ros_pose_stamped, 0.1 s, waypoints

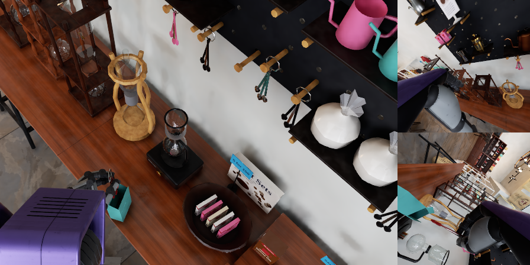R 436 -318 357, 75 -66 -6, 67 74 6, 2, tips 26 67 218, 42 95 219, 11 96 219, -17 75 98, -39 73 89. L 663 -18 1074, 0 0 -100, -100 0 0, 168, tips 26 19 216, 37 -182 218, 7 -183 219, -22 -184 213, -49 -181 180. Camera -84 -546 1674, 49 -6 -87, 3 -100 8
right_pose: {position: {x: 0.4359, y: -0.3175, z: 0.3574}, orientation: {x: 0.279, y: 0.672, z: -0.225, w: 0.648}}
right_gripper: {position: 0.0021}
right_thumb: {thumb_x: 0.0262, thumb_y: 0.0670, thumb_z: 0.2180}
right_index: {index_x: 0.0416, index_y: 0.0949, index_z: 0.2191}
right_middle: {middle_x: 0.0114, middle_y: 0.0958, middle_z: 0.2191}
right_ring: {ring_x: -0.0173, ring_y: 0.0748, ring_z: 0.0977}
right_little: {little_x: -0.0387, little_y: 0.0731, little_z: 0.0889}
left_pose: {position: {x: 0.6634, y: -0.0179, z: 1.0740}, orientation: {x: -0.708, y: 0.706, z: 0.000, w: 0.001}}
left_gripper: {position: 0.1680}
left_thumb: {thumb_x: 0.0264, thumb_y: 0.0186, thumb_z: 0.2162}
left_index: {index_x: 0.0368, index_y: -0.1824, index_z: 0.2183}
left_middle: {middle_x: 0.0070, middle_y: -0.1830, middle_z: 0.2192}
left_ring: {ring_x: -0.0219, ring_y: -0.1840, ring_z: 0.2128}
left_little: {little_x: -0.0490, little_y: -0.1808, little_z: 0.1800}

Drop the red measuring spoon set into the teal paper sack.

right_pose: {position: {x: 0.4355, y: -0.3190, z: 0.2981}, orientation: {x: 0.285, y: 0.668, z: -0.230, w: 0.648}}
right_gripper: {position: 0.0003}
right_thumb: {thumb_x: 0.0282, thumb_y: 0.0784, thumb_z: 0.2149}
right_index: {index_x: 0.0405, index_y: 0.0885, index_z: 0.2172}
right_middle: {middle_x: 0.0104, middle_y: 0.0907, middle_z: 0.2170}
right_ring: {ring_x: -0.0176, ring_y: 0.0753, ring_z: 0.0973}
right_little: {little_x: -0.0376, little_y: 0.0724, little_z: 0.0893}
left_pose: {position: {x: 0.6637, y: -0.0189, z: 1.0740}, orientation: {x: -0.708, y: 0.706, z: 0.001, w: 0.001}}
